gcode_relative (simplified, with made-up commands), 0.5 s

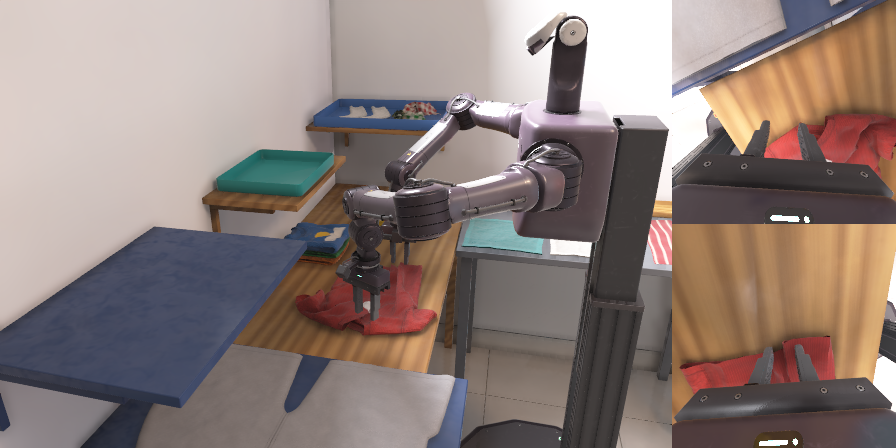R 464 -240 813, 0 0 -100, -100 5 0, 30. L 460 204 888, 0 0 -100, 89 -46 0, 40. Base. Camera 161 1365 1624, 28 -88 -39, -96 -29 -3

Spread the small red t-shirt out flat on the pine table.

T1 G91 G1 X-18.6 Y0.8 Z17.7 A0.0 B0.0 C1.1 S40.1
T2 G91 G1 X-6.7 Y-28.2 Z-15.2 A-0.2 B-0.2 C14.8 S35.8
